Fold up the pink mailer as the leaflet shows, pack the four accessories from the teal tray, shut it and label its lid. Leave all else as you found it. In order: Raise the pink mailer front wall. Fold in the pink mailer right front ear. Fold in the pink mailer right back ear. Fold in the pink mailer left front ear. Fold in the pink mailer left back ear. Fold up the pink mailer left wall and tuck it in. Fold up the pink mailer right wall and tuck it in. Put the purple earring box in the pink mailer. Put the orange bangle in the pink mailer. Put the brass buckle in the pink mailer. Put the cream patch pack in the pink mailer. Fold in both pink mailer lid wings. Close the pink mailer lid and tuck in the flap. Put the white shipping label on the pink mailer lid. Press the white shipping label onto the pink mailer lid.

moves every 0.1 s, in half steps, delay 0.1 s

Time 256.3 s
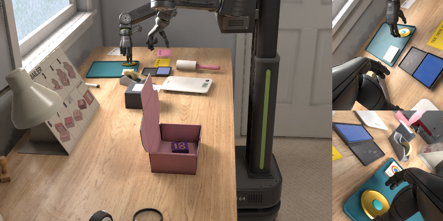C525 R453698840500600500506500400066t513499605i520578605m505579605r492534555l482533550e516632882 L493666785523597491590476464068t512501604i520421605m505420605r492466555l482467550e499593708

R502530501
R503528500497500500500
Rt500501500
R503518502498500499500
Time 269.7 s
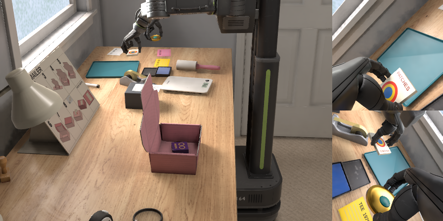C525 R487669836519598507408521466048t512508604i520567605m505568605r491536547l482535542e538611907 L463675801511599498598489486049t512493605i520431605m505431605r491465548l482465543e494607729

L621464436496528485500e517450424
L622466434497528483500e522440435
L613468440496526485500t503471495r500499499e523446440
L597474449498522486500e521462449
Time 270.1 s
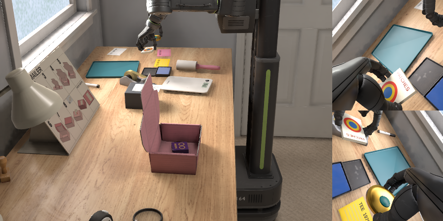C525 R487669836519598507408521466048t512508604i520567605m505568605r491536547l482535542e538611907 L480670792517598495595483473049t511492604i520431605m505431605r492465547l482465543e496599716

L570482463498516489500e515480464
L539490479e509492477
hold
hold
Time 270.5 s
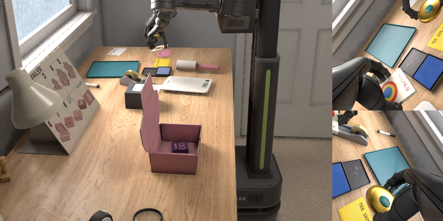C525 R487669836519598507408521466048t512508604i520567605m505568605r491536547l482535542e538611907 L493666785522597492590477463049t512493605i520432605m505431605r492464547l482465543e499594708

L504498498498500499500
hold
hold
L501500498
B499503500
